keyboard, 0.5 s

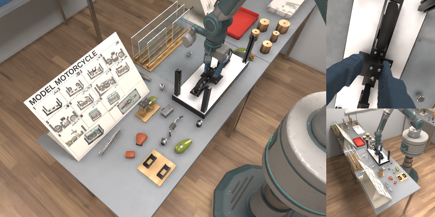R 175 837 748, -1 100 0, -78 -1 63, 31. Base. Camera 1706, -2 83 55, 100 2 0

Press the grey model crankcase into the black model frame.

> a5 r29 w4
